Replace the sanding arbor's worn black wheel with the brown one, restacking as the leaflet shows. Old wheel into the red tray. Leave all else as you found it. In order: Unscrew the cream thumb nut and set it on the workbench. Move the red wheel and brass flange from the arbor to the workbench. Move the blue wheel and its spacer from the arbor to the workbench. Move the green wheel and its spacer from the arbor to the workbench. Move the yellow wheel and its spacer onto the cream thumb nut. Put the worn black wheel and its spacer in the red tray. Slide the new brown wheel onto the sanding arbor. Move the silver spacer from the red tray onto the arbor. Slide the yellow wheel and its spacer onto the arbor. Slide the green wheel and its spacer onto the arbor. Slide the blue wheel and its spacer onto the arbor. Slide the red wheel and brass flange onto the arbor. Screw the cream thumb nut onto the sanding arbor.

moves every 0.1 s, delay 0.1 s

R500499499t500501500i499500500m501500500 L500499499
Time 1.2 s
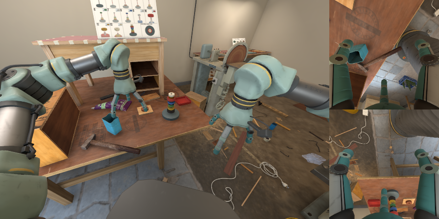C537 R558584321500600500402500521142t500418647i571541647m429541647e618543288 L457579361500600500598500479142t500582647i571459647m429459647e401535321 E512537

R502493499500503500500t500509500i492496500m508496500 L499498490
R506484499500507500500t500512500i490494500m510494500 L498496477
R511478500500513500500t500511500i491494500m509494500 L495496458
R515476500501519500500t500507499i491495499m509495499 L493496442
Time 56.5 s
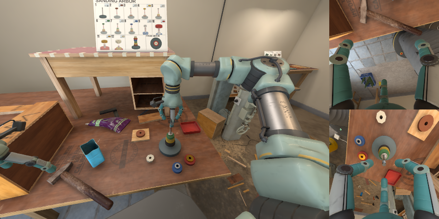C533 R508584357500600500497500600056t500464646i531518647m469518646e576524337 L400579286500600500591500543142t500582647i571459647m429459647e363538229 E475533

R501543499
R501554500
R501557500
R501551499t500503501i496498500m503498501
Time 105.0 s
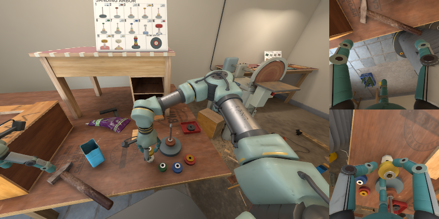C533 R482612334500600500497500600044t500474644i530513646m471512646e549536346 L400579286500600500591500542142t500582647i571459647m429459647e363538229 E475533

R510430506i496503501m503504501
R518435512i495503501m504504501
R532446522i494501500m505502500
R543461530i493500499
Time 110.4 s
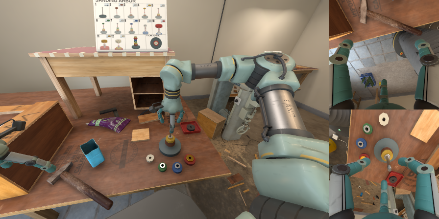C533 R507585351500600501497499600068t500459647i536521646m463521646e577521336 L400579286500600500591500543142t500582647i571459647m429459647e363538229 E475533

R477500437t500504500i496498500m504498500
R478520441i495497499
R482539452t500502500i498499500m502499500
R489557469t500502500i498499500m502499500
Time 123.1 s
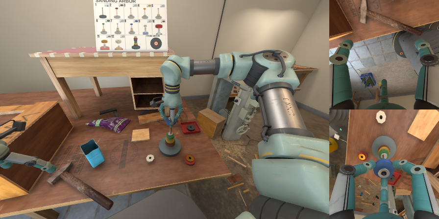C533 R508584357500600500497500600044t500470646i525515646m474515646e575520335 L400579286500600500591500543142t500582647i571459647m429459647e363538229 E475533

R501508500
R501508499
R501507499
hold
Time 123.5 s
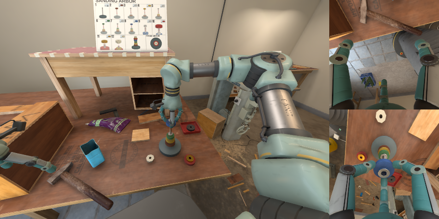C533 R508587357500600500497500600044t500470646i525515646m474515646e576521336 L400579286500600500591500542142t500582647i571459647m429459647e363538229 E475533

R501502499
hold
hold
hold
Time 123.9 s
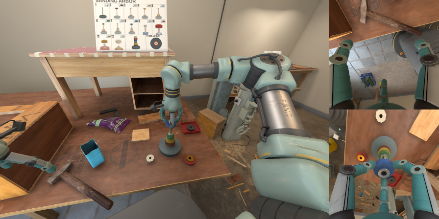C533 R509588357500600500497500600044t500470646i525515646m474515646e576522336 L400579286500600500591500542142t500582647i571459647m429459647e363538229 E475533

R500505499
R500513499
R500526499
R501534499
R501535499
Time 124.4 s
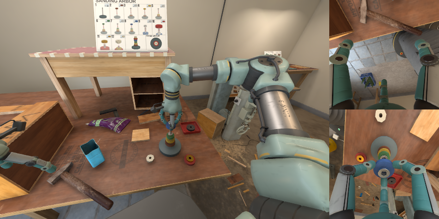C533 R508592357500600500497500600044t500470646i525515646m474515646e576524337 L400579286500600500591500542142t500582647i571459647m429459647e363538230 E475533

R501531499t500506498i492496497m508495497
R501519499t500502499i497499499m503498499
Rt500499500i501500500m499500500
Rt500498500i502501500m498501500
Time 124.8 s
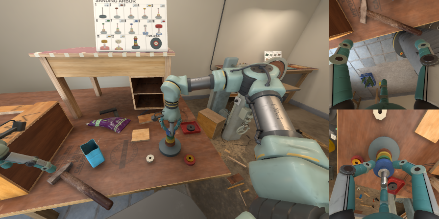C533 R508602357500600500497500600044t500469646i525515646m474515646e575530339 L400579286500600500591500542142t500582647i571459647m429459647e363538229 E475533

R500496499t500497500i503502500m497502500
R500488499t500496500i503502500m497502500
R500476499t500493500i507504500m494504500
R500461499
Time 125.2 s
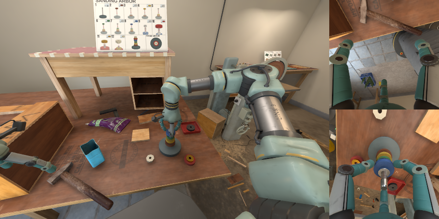C533 R509602357500600500497500600051t500466646i528517646m471517646e576530339 L400579286500600500591500542142t500582647i571459647m429459647e363538229 E475533

R502451497
R512452489t500495500i506503500m495503500
R524461479
R538476468m496502501
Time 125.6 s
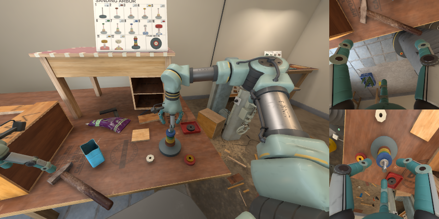C533 R509589357500600500497500600065t500459646i535520646m465520646e577523336 L400579286500600500591500543142t500582647i571459647m429459647e363538229 E475533

R546489461
R549503459
R547516460e547515478
R538532467e538523485
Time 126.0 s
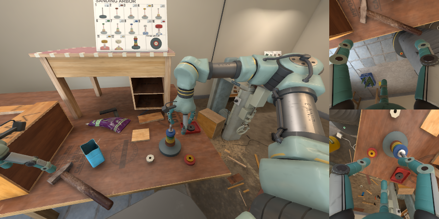C533 R522584346500600501497499600072t500456646i538522646m461522647e591522330 L400579286500600500591500542142t500582647i571459647m429459647e363538230 E475533

R528546475
R516557485
R508562492
R503564496
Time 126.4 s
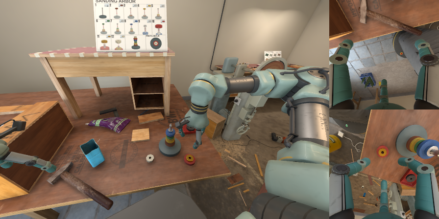C533 R532596337500600500497500600072t500456646i538522646m461522647e601530326 L400579287500600500591500543142t500582647i571459647m429459647e363538230 E475533

R501563498
R500554498
R500542498
R500525499
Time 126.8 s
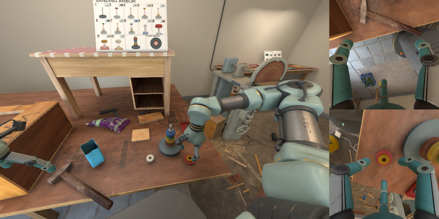C533 R533617336501600500497500600072t500456646i538522646m461522647e601540330 L400579286500600500591500542142t500582647i571459647m429459647e363538230 E475533

hold
hold
hold
hold
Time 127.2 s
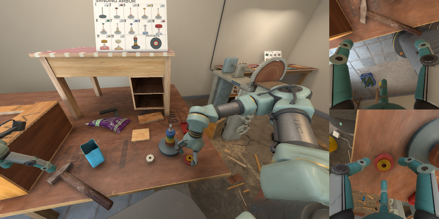C533 R533624336500600500497500600072t500456646i538522646m461522647e600543331 L400579286500600500591500542142t500582647i571459647m429459647e363538230 E475533

R500505499
R500511499
R500518499
R501520499t500504501i497498501m504498500
R501517499t500512501i490494501m511494500
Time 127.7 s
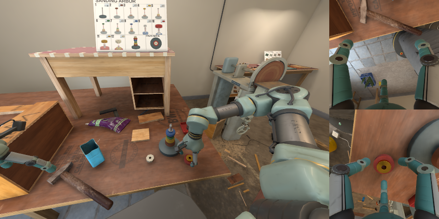C533 R533627337500600500497500600072t500456646i538522646m461522647e599545332 L400579286500600500591500542142t500582647i571459647m429459647e363538230 E475533

R501511499t500511500i490494500
Rt500503499i495498499m505497499
R500501499t500506498i492496497m508495497
Rt500510497i488493496m512493496
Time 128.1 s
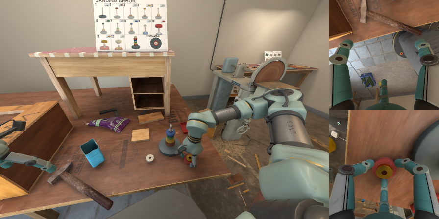C533 R533631336500600500497500600054t500466647i531518647m470518647e599547332 L400579286500600500591500542142t500582647i571459647m429459647e363538230 E475533

R500497499i488493496
R500485499
R500470499
R500450499
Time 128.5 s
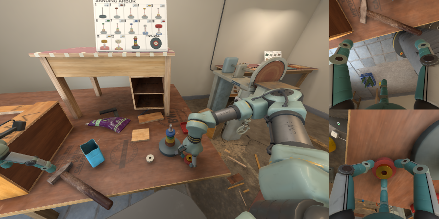C533 R533631336500600500497500600052t500467646i530517646m471517646e599547332 L400579286500600500591500542142t500582647i571459647m429459647e363538230 E475533

R500436499i489493497
R500427499
R499425500
R494426504
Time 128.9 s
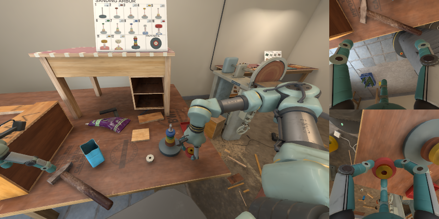C533 R533613337500600500497500600051t500467646i530517646m471517646e602539329 L400579286500600500591500542142t500582647i571459647m429459647e363538230 E475533

R487430510
R474440520e471462506
R463452530
R452469539
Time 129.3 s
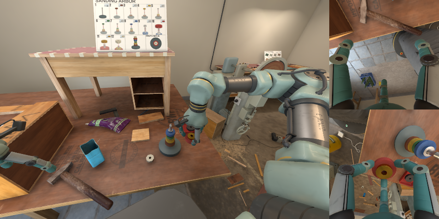C533 R530591340500600500497500600051t500467646i530517646m471517646e599529327 L400579286500600500591500542142t500582647i571459647m429459647e362538230 E475533

R448484542
R453495538
R463499531
R477499519
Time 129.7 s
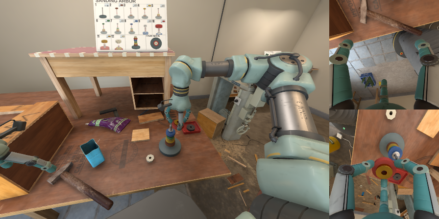C533 R514583352501600499497501600051t500467646i530517646m471517646e582521333 L400579286500600500591500542142t500582647i571459647m429459647e363538230 E475533

hold
hold
hold
Ri489492496
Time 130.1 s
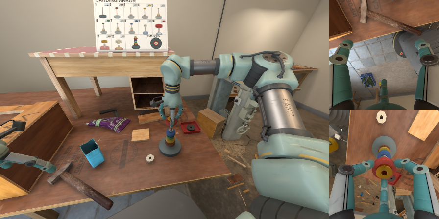C533 R508583357500600500497500600051t500467646i530517646m471517646e576521336 L400579286500600500591500542142t500582647i571459647m429459647e363538229 E475533

hold
R501501499
R500504499
R500506499
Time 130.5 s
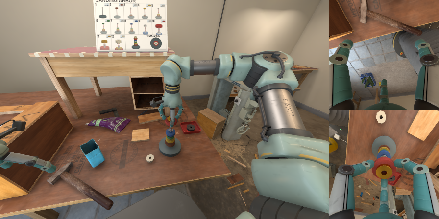C533 R508583357500600500497500600051t500467646i530516646m471517646e576521336 L400579286500600500591500542142t500582647i571459647m429459647e363538229 E475533

R500507499
R501506499
R501506499
R501504499
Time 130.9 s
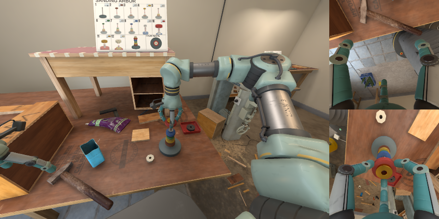C533 R508586357500600500497500600051t500467646i530516646m471517646e576522336 L400579286500600500591500542142t500582647i571459647m429459647e363538229 E475533

hold
hold
hold
R501504499
R501509499
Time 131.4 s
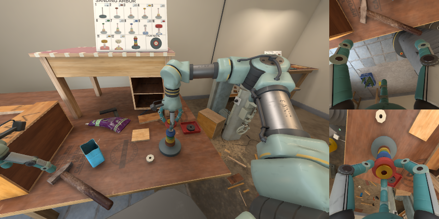C533 R508587357500600500497500600051t500467646i530516646m471517646e576523337 L400579286500600500591500542142t500582647i571459647m429459647e363538229 E475533

R501516499
R500518499
R500518499
R500516498t500507498i491494497m508495497
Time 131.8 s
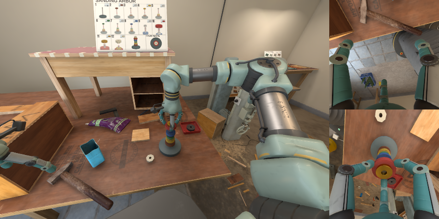C533 R508592357500600500497500600051t500467646i530516646m471517646e576525338 L400579286500600500591500542142t500582647i571459647m429459647e363538229 E475533

R501510499t500502499i497498499m503498499
Rt500499500i501500500m499500500
R501500499t500498500i502501500m498501500
R500497499t500497500i503502500m497502500
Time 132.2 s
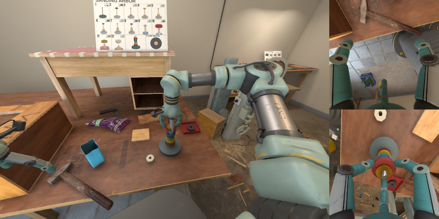C533 R508596357500600500497500600054t500465646i531517646m470517646e576528339 L400579286500600500591500542142t500582647i571459647m429459647e363538229 E475533

R500492499t500496500i503502500m497502500
R500486499t500492500i506504500m493504500
R500478499
R499471497t500504500i496499500m503499500
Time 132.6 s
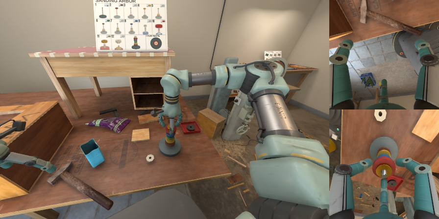C533 R508595357500600500497500600063t500460646i535519646m466519646e576527338 L400579286500600500591500542142t500582647i571459647m429459647e363538229 E475533

R488468489t500505500
R476470480t500502500i498499500m502499500
R462479470t500501500i499499500m502499500
R453490464t500506499i494496499m506496499
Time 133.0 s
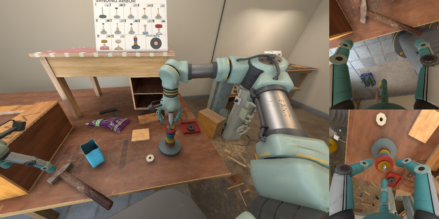C533 R505586355500600500497500600060t500462646i533519646m467519646e573522337 L400579286500600500591500542142t500582647i571459647m429459647e363538229 E475533

R449503461t500501500i498499500m502499500
R451516462t500504500i494496499m506496499e452502509
R460532468t500499501i502501501m498501501
R471547476
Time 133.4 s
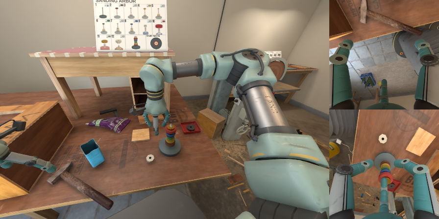C533 R490585344501600500497500600052t500465646i529517646m471517646e560519339 L400579286500600500591500542142t500582647i571459647m429459647e363538230 E475533

R484558486
R493564493i501501500m499501500
R499566497
R501564498
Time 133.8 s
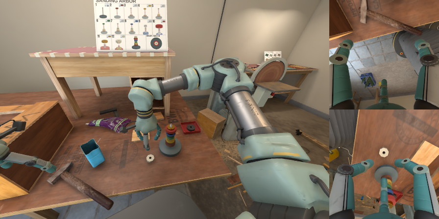C533 R482602338501600500497500600056t500464647i531518647m469518647e551528343 L400579286500600500591500542142t500582647i571459647m429459647e363538230 E475533

R502555499
R501542499
R501526499
hold
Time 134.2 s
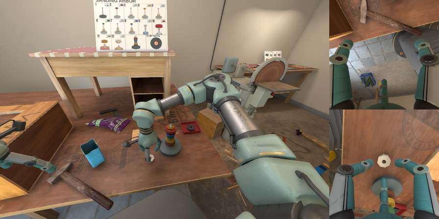C533 R482621337501600500497500600056t500464647i531518647m469518647e548540346 L400579286500600500591500542142t500582647i571459647m429459647e363538229 E475533

hold
hold
hold
R501504500
R500509500
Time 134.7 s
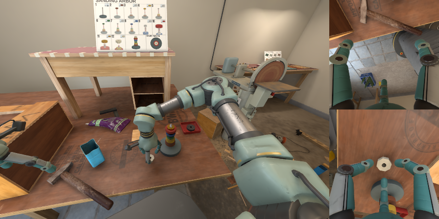C533 R482624337500600500497500600056t500464647i531518647m469518647e548542347 L400579286500600500591500542142t500582647i571459647m429459647e363538229 E475533

R500515500
R500517499t500505500i496498500m504498500
R501514499t500512500i490494500m510494500
R501509499t500512500i490494500m510494500
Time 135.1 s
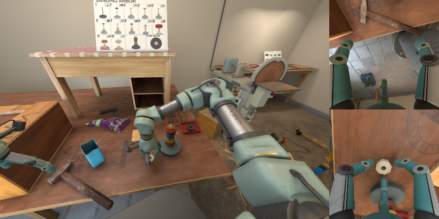C533 R482628337500600500497500600054t500465647i530518647m470518647e547545347 L400579286500600500591500543142t500582647i571459647m429459647e363538229 E475533

Rt500504499i495497499m504497499
Rt500506498i492495497m508495497
Rt500509496i489493495m512493495
R501498499
R501485499
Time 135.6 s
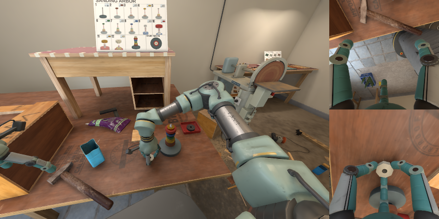C533 R482631337500600500497500600035t500475646i523513646m477513646e546546348 L400579286500600500591500542142t500582647i571459647m429459647e363538230 E475533

R501470499i489494496
R501450500
R502437499
R501428499
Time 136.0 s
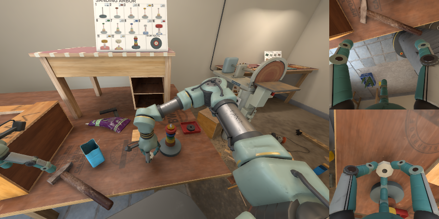C533 R482624337500600500497500600035t500475646i523513646m478512646e548542347 L400579286500600500591500542142t500582647i571459647m429459647e363538229 E475533

R503425500
R508426504500499500500t500509497i488493495m512494495
R516430511
R529441520
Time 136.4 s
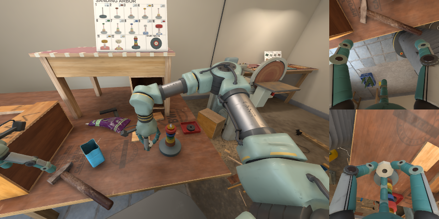C533 R482601338500600500496500600035t500475646i523513646m478512646e551527343 L400579286500600500591500542142t500582647i571459647m429459647e363538230 E475533

R542454530
R552472537500499500500
R556485540
R551495536
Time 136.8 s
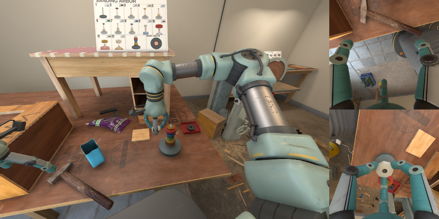C533 R493584346500600500495500600035t500476646i523513646m478513646e564519338 L400579286500600500591500542142t500582647i571459647m429459647e363538230 E475533

R541499529
R526500518
hold
hold
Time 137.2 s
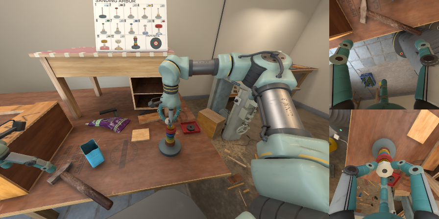C533 R507583356499600500495500600035t500476646i523513646m478513646e575521336 L400579286500600500591500542142t500582647i571459647m429459647e363538229 E475533

hold
hold
hold
R501501498
R502504498
